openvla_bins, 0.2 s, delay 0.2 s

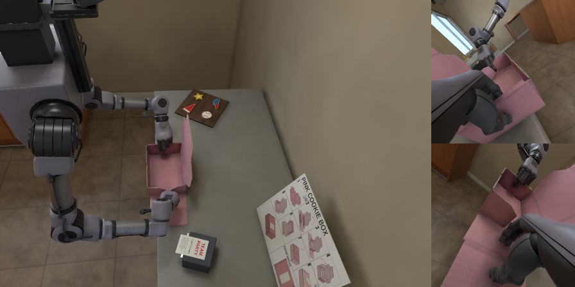R -210 285 1359, 0 64 77, 4 -77 64, 52, tips 15 14 124, 24 80 126, 5 80 125, -11 40 66, -27 38 60. L -265 26 1534, -1 78 63, -18 -62 76, 6, tips 15 -32 124, 21 -53 122, 5 -53 122, -12 -45 58, -28 -40 51. Base. Camera 1252, 8 -64 -76

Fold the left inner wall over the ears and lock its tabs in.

128 128 128 128 128 128 139 128 128 128 128 128 128 128 128 128 128 128 128 128 128 128 128 129 129 128 127 129 0 128 128 128 128 128 128 128 127 129 128 128 128 128 128 128 128 128 128
